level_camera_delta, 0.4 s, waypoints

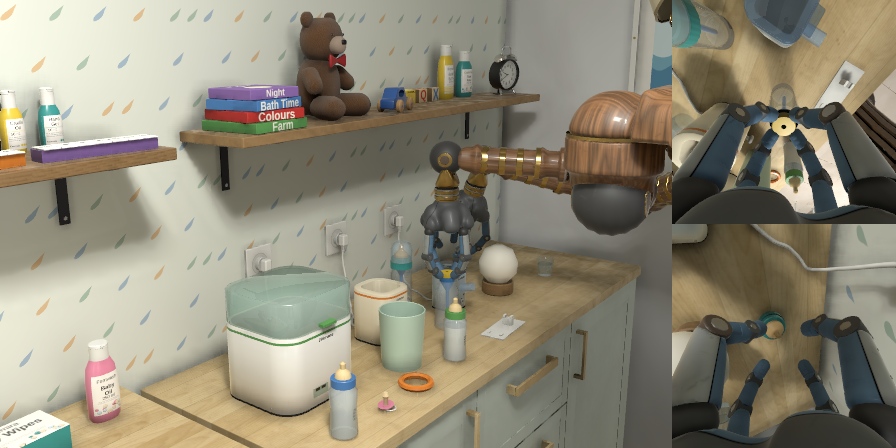R 342 595 2122, -22 94 26, 6 -26 96, 73, tips 0 -46 179, 46 0 179, 0 46 179, -46 0 179. L 266 560 1776, 2 100 1, 83 -3 56, 30, tips 0 24 179, 24 0 179, 0 -26 179, -25 0 178. Base. Camera 1561, 0 24 97, 100 2 0

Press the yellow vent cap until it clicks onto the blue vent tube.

R500500500500500500501t500500500i500500500m500500500r500500500 L500503501500500500485t500488494i483501492m500516492r515501493 B500500500
